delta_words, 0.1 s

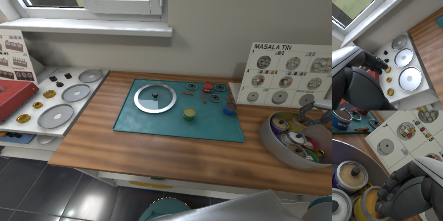R 574 410 285, -4 100 1, -26 -2 96, 6, tips 16 36 124, 24 58 125, 6 56 125. L -465 96 129, 0 100 0, 20 0 -98, 96, tips 15 12 123, 21 -106 124, 4 -106 125. Base. Head -11 50. Camera 495, 0 77 64, 100 0 0

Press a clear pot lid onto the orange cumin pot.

R down 14 tipaway 0 close 6t501512496i499494498m499495498 L right 0 B500500500
